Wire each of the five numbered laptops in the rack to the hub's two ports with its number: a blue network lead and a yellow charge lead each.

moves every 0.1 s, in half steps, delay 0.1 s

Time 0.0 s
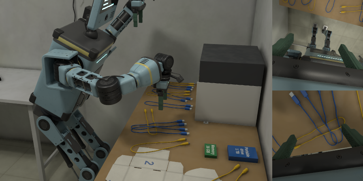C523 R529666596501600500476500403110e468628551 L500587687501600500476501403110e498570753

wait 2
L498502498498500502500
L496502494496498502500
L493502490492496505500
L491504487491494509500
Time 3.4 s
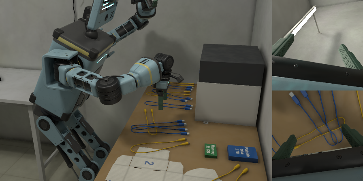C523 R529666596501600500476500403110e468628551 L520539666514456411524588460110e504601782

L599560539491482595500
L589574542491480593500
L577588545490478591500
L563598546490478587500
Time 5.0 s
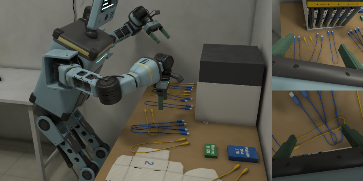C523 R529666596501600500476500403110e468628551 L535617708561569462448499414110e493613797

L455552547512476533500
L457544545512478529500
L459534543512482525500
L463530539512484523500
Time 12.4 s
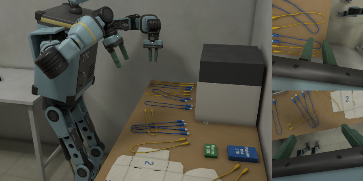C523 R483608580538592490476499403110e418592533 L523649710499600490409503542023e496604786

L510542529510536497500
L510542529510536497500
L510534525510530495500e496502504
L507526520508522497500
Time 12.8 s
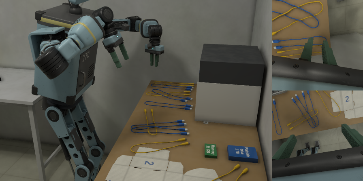C523 R483608580538592490476499403110e418592533 L525658716500600499424501565023e495606787

L505514510504512498500
hold
L500500500500502500500
hold
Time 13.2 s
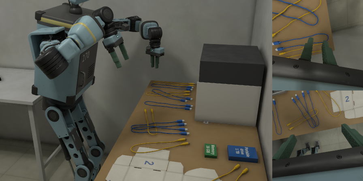C523 R483608580538592490476499403110e418592533 L526660717501600500427501568023e495606788

hold
L498530494500506500500
L495562490500516500500
L493590486500524500500
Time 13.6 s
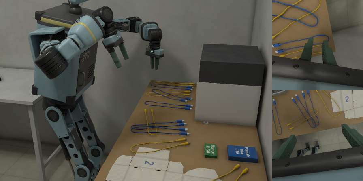C523 R483608580538592490476499403110e418592533 L525666716501600500431501572023e495609787

L495600484500528500500
L495596486500526500500
L495578490498522500500e505526486
L495544492498514500500
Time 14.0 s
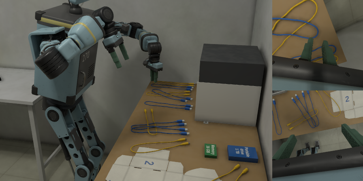C523 R483608580538592490476499403110e418592533 L524686713500600499445501584023e496617783

L498514498
L500500500
hold
L500504500
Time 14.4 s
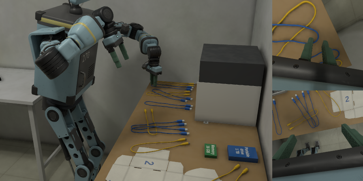C523 R483608580538592490476499403110e418592533 L524688713500600499447501585023e496617783

L498522500
L498544500
L498550502
L498542502
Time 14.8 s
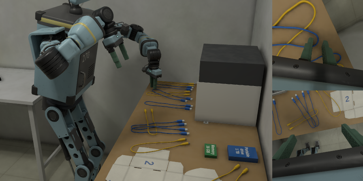C523 R483608580538592490476499403110e418592533 L524696713500600499447501585023e496620782

L500524500
hold
hold
hold
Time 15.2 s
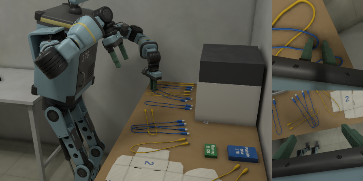C523 R483608580538592490476499403110e418592533 L524696713501600498447502585022e495621782

L500510500
L500506500
L500504500
hold
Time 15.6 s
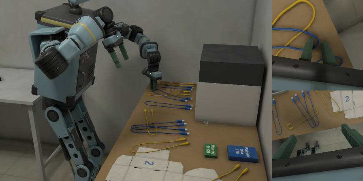C523 R483608580538592490476499403110e418592533 L524696713500600499447501585022e496621782

hold
L500504500502500500478
hold
hold
hold
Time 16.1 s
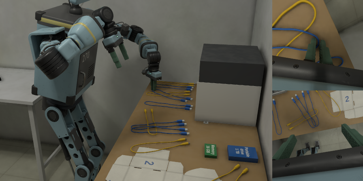C523 R483608580538592490476500403110e418592533 L524696712501600499447501585003e496621782

hold
hold
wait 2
L507492508502500502500
L517474509
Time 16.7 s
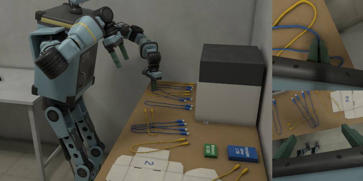C523 R483608580538592490476500403110e418592533 L524696713500600499447501585003e496621782

L516444505
L508420499
L502404498
L500400500
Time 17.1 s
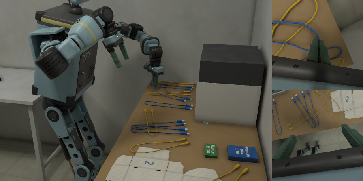C523 R483608580538592490476499403110e418592533 L526680714501600500447501585003e496615784

L500400500e504454506
L500400500500498502500
R500500500 L500398500498496500500
L502400498498494500500
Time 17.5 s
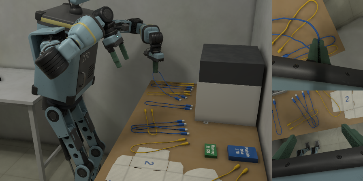C523 R483608580538592490476499403110e418592533 L526661714500600500446501584003e497606785

L504400496496488498500
L508400493496482496500
L513400489494480494500e506456494
L521400482494478494500e509454485
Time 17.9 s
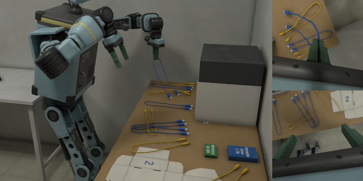C523 R483608580538592490476499403110e418592533 L527639713503600497438505578003e498597784

L526406476494478494500
L534410470493476492500
L541436463493476492500
L547458457493478492500
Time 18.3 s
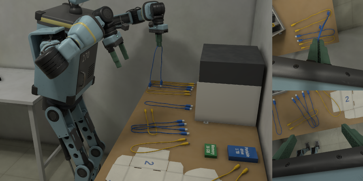C523 R483608580538592490476499403110e418592533 L533620708509599492426512566003e501590777

L555480450493478492500
L562492445495476492500
L568500441495476492500e526488436
L572502437495478490500e523488432
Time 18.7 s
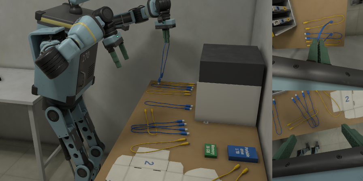C523 R483608580538592490476499403110e418592533 L546616697514598490417517552003e507587765

L570500437495478490500e521490428
L564500441495476490500e517492429
L558500448497476490500e511492433
L553502454497478490500
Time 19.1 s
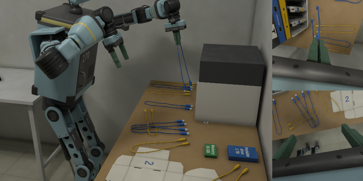C523 R483607580538592490476499403110e418592533 L560615684522597490410524537003e511585750

L545502459497478490500
L538502465497476490500
L530498472497478490500
L525498478499480490500
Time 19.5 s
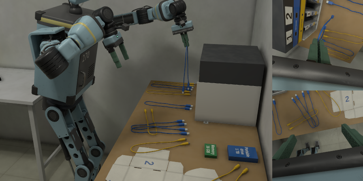C523 R483608580538592490476499403110e418592533 L570616675530595493407531519003e512584739

L517500485499484492500
L509500491500490496500
L504500496500496498500
hold
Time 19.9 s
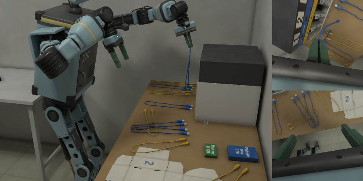C523 R483608580538592490476499403110e418592533 L573616672534594495407534511003e512584736

L500500500
hold
hold
hold
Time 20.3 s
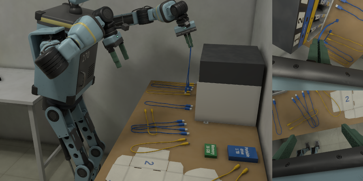C523 R483608580538592490476499403110e418592533 L573616672534594495407534511003e512584736

L496526500
L494552498498500500500
L492572499
L488574499e504534524
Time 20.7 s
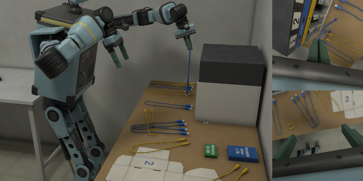C523 R483608580538592490476499403110e418592533 L572625672534594495407534510003e512589738

L470582500498502500500e502536532
L450582506
L430572509500500502500
L415564512500500506500
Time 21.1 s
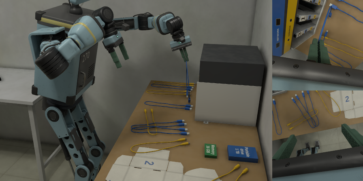C523 R483607580538592490476500403110e418592533 L564639673534594493407535511003e512597746

L409556512501500508500
L411554512501500508500
L413558512503500508500e494524526
L413564512503500508500e494526523
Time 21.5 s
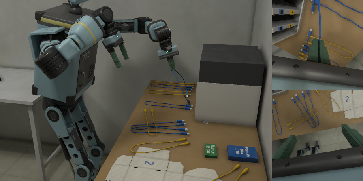C523 R483608580538592490476500403110e418592533 L545652675530595494405530511003e511604754

L416566510501500510500e493532519
L418570510501500510500e493536515
L422572509501500510500
L424576509501500510500
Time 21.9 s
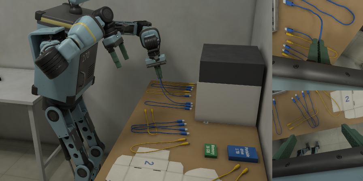C523 R483608580538592490476500403110e418592533 L527666677524597495404524511003e509611757

L433580511503500510500
L441582510503500512500
L450576506501500512500
L460566505501500510500
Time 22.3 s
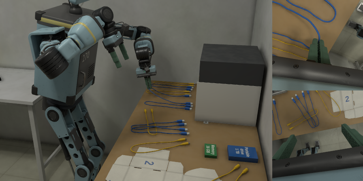C523 R483608580538592490476499403110e418592533 L513684679515599496402516511003e507621757

L468554504501500508500
L474544504500500506500
L484526503
hold
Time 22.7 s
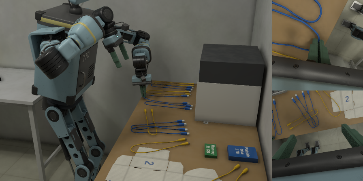C523 R483608580538592490476499403110e418592533 L507694680510599497401511511003e505627757

L500500500
hold
L500500500500500500519
hold
hold
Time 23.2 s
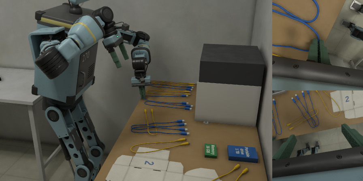C523 R483608580538592490476499403110e418592533 L506695680510599497401511511010e505627757

hold
L502496500
L502472500e508480501
L504448502500498500500e510468505
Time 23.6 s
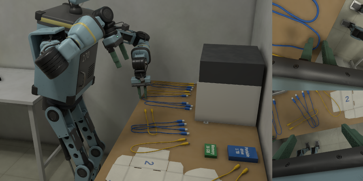C523 R483608580538592490476499403110e418592533 L506694680510599497401511511022e506625757

L514446503496490500500
L526460504490482499500
L537480507486474499500
L545494507484470497500
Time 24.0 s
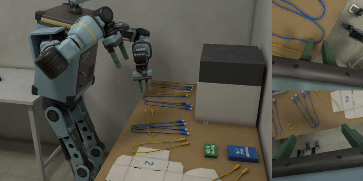C523 R483608580538592490476500403110e418592533 L510684681511599493401512502022e506621762

L549502507484468497500
L551504506482466497500
L551502506482466497500
L549502509482466497500
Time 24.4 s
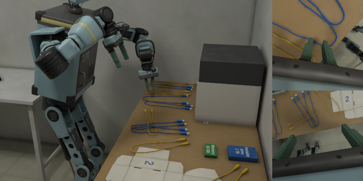C523 R483608580538592490476500403110e418592533 L522684683517597482404511473022e503623768

L549502509482466497500
L551504508484466497500
L551502508484468495500
L551502508483468493500e493504515
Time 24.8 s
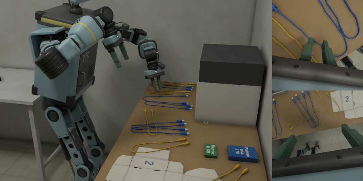C523 R483608580538592490476499403110e418592533 L532684684522594476413508451022e500625772

L551502508483466493500e493504511
L551502508485466491500
L551500506487466489500
L551504506487466489500
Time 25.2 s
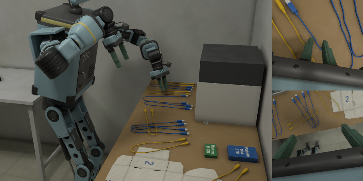C523 R483608580538592490476499403110e418592533 L544685686536589473431506428022e499626773

L551502506487468487500
L551500506489466485500
L549502507491466485500
L549502507491468485500
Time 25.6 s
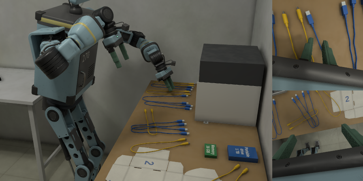C523 R483608580538592490476499403110e418592533 L555685688551583476451505413022e498630771

L549502509491468485500
L549500509489466485500
L547500509489466487500e502514478
L547500509491468487500e504512476
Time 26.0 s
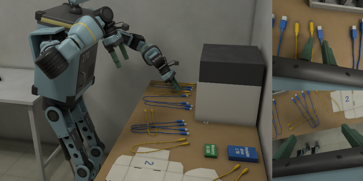C523 R483608580538592490476499403110e418592533 L564685689563576483472502404022e498634767

L539500507493474486500
L528502506493480490500
L516500503496488494500
hold
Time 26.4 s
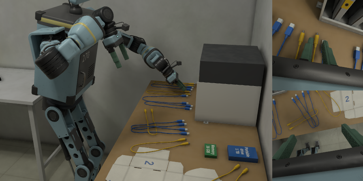C523 R483608580538592490476499403110e418592533 L572685691570570491489498401022e499637764

hold
hold
L510516499500502500495
L518532501
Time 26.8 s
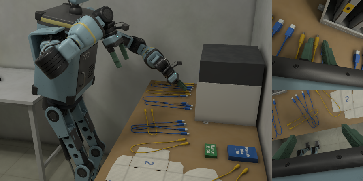C523 R483608580538592490476499403110e418592533 L573686691571570491489498401020e498637763

L516538501500502500500
L510534499500502500500
L504522500
hold
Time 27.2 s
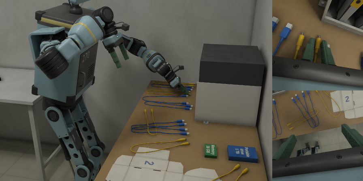C523 R483608580538592490476499403110e418592533 L575694691571570490488498401017e498640761

hold
L500500500500500500483
hold
hold
hold
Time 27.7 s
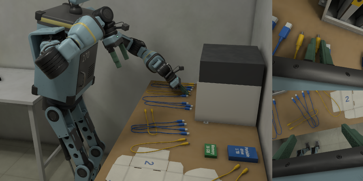C523 R483608580538592490476499403110e418592533 L575693691571570490488498401011e498640761

L498496500
L492472503
L486442505500502500500e506472526
L478414508e509460535
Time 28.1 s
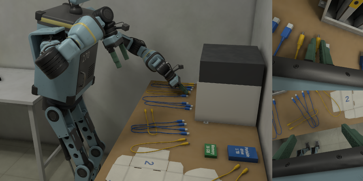C523 R483608580538592490476499403110e418592533 L573685692571570489487498401011e498637764

L473402510500502502500e507458538
L471396510500502502500e506458534
L472396506500504500500e506456528
L477404492500504500500e511460511
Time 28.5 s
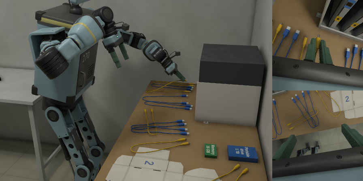C523 R483608580538592490476500403110e418592533 L567666693570570488485498401011e500628771

L486416471500506500500
L504446440500510500500
L518480415500512500500
L528522410500510500500
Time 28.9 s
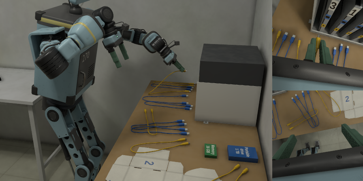C523 R483608580538592490476499403110e418592533 L567654682569570483479498402011e504624763

L533552422500508500500
L532580444e504528440
L529590462e497530452
L524578470
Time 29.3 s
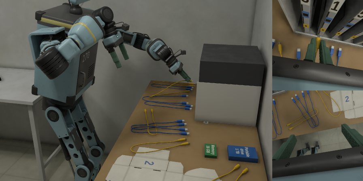C523 R483608580538592490476499403110e418592533 L574668669568570481476498403011e506630749

L518556473
L511530483
hold
hold
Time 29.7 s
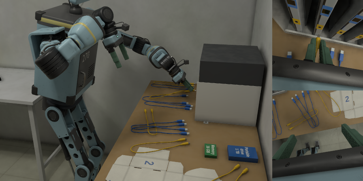C523 R483608580538592490476499403110e418592533 L577676665569570481476498403011e505633744

hold
L510498499
L520496499
L522496496
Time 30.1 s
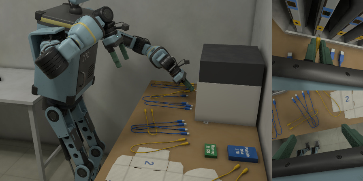C523 R483608580538592490476499403110e418592533 L579676665569570481476497403011e506632743

L520498497
L516500495
L516500497
L520500497
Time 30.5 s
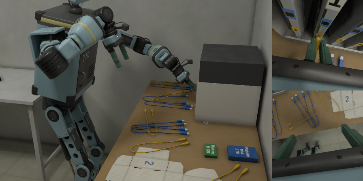C523 R483608580538592490476499403110e418592533 L582675664568571481476497403011e506632740

L526500496
L528500494
L530502494
L526500496
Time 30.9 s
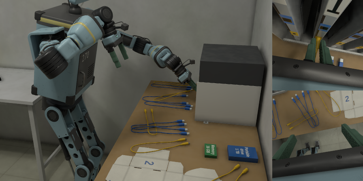C523 R482607581538592490476499403110e418592533 L584676663567572481476498403011e506631737

L524500496
L514500499
L502498502
L500498502
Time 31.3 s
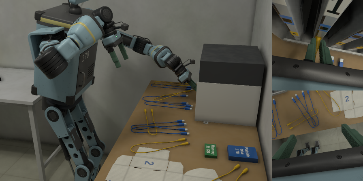C523 R483608580538592490476499403110e418592533 L584675663568571481476498403011e506631738

hold
hold
hold
L502498500500500498511
